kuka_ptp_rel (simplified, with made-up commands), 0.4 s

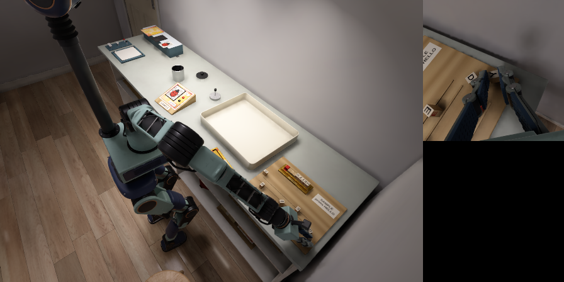R joints 89 62 31 86 -1 -2 143, 376 -659 847, 52 -49 -70, -69 -72 0, 19. Torso joints 358. Base. Camera -96 -673 1714, 38 54 -75, 83 -55 3

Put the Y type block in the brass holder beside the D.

PTP_REL {A1 0.11, A2 -2.50, A3 0.01, A4 1.18, A5 0.99, A6 0.94, A7 0.18}
GRIP(11.3)
